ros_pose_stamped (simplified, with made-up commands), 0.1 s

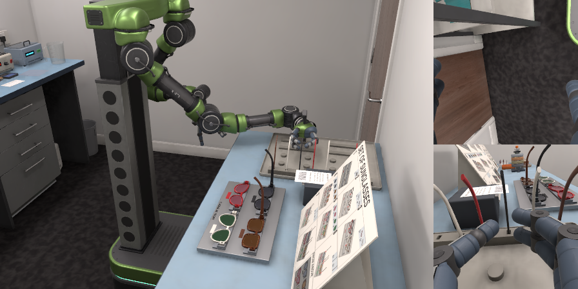R 698 -183 990, 1 -100 -7, -100 -1 0, 14, tips 0 -16 146, 12 15 147, -12 15 147. L 235 193 788, 51 -16 -84, -82 20 -53, 126, tips 0 75 145, 12 -74 147, -12 -74 147. Base. Camera 760 -1543 1652, -25 86 -44, 96 27 -2
right_pose: {position: {x: 0.6978, y: -0.1831, z: 0.9903}, orientation: {x: 0.519, y: -0.515, z: 0.484, w: 0.481}}
right_gripper: {position: 0.0139}
right_thumb: {thumb_x: 0.0000, thumb_y: -0.0158, thumb_z: 0.1458}
right_index: {index_x: 0.0115, index_y: 0.0150, index_z: 0.1466}
right_middle: {middle_x: -0.0115, middle_y: 0.0152, middle_z: 0.1467}
left_pose: {position: {x: 0.2348, y: 0.1933, z: 0.7882}, orientation: {x: -0.590, y: 0.758, z: -0.231, w: 0.157}}
left_gripper: {position: 0.1261}
left_thumb: {thumb_x: 0.0000, thumb_y: 0.0752, thumb_z: 0.1454}
left_index: {index_x: 0.0115, index_y: -0.0741, index_z: 0.1465}
left_middle: {middle_x: -0.0115, middle_y: -0.0741, middle_z: 0.1465}
base: {forward: 0.0000, left: 0.0000, turn_left: 0.000}

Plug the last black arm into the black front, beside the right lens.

right_pose: {position: {x: 0.6979, y: -0.2207, z: 0.9714}, orientation: {x: 0.520, y: -0.515, z: 0.484, w: 0.480}}
right_gripper: {position: 0.0138}
left_pose: {position: {x: 0.2347, y: 0.1931, z: 0.7882}, orientation: {x: -0.590, y: 0.758, z: -0.231, w: 0.157}}
base: {forward: 0.0000, left: -0.0001, turn_left: 0.000}
